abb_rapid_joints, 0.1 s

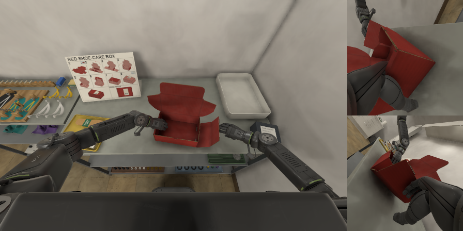R joints -7 50 -18 88 128 -39 -115, 434 -275 72, 46 29 -84, 32 83 46, 45, tips 13 10 105, 17 69 106, 3 68 105, -11 69 102, -23 70 92. L joints 42 34 -77 78 77 -35 -75, 498 89 19, 39 3 -92, 15 98 9, 54, tips 13 -5 104, 17 -72 105, 3 -73 105, -11 -73 102, -23 -76 92. Torso joints 854. Base. Head 0 56. Camera 121 -2 712, 56 0 -83, 0 -100 0
T_ROB_R: MoveAbsJ [-7.5,49.9,-17.9,88.2,127.7,-38.5,-115.3], vmax, fine, tool0;
T_ROB_R: g_MoveTo 45.5;
T_ROB_R: Set_thumb [12.6,10.4,104.6];
T_ROB_R: Set_index [17.3,68.5,105.7];
T_ROB_R: Set_middle [3.5,68.4,105.2];
T_ROB_R: Set_ring [-10.7,68.7,102.0];
T_ROB_R: Set_little [-23.3,70.3,91.5];
T_ROB_L: MoveAbsJ [42.5,33.6,-77.0,78.2,77.3,-35.1,-75.5], vmax, fine, tool0;
T_ROB_L: g_MoveTo 54.2;
T_ROB_L: Set_thumb [12.6,-5.4,104.4];
T_ROB_L: Set_index [16.8,-71.7,105.0];
T_ROB_L: Set_middle [3.1,-72.7,105.3];
T_ROB_L: Set_ring [-10.5,-73.1,102.2];
T_ROB_L: Set_little [-23.1,-75.5,91.5];
Set_torso [853.7];
Set_base [0.0,0.0,0.0];
Set_head [0.0,56.0];

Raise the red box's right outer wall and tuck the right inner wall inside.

T_ROB_R: MoveAbsJ [-4.3,41.7,-17.3,82.1,132.0,-46.5,-124.5], vmax, fine, tool0;
T_ROB_R: Set_thumb [12.4,10.4,104.8];
T_ROB_R: Set_ring [-10.3,68.1,101.7];
T_ROB_R: Set_little [-23.3,70.4,91.5];
T_ROB_L: MoveAbsJ [42.2,33.0,-77.3,77.1,76.5,-34.6,-75.4], vmax, fine, tool0;
T_ROB_L: g_MoveTo 54.8;
T_ROB_L: Set_thumb [12.5,-5.8,104.3];
T_ROB_L: Set_index [18.8,-73.7,105.0];
T_ROB_L: Set_middle [3.1,-72.9,105.4];
T_ROB_L: Set_ring [-10.1,-72.9,102.4];
T_ROB_L: Set_little [-22.9,-75.7,91.8];
Set_head [0.1,55.9];
